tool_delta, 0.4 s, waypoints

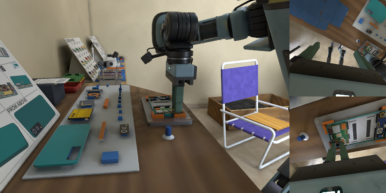R 88 194 533, 0 100 0, -10 0 99, 15. L 93 -58 235, 0 100 0, -35 0 94, 110. Base. Camera 226, 0 30 96, 100 1 0

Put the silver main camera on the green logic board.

R500500501500500500506 L500500500 B500500500
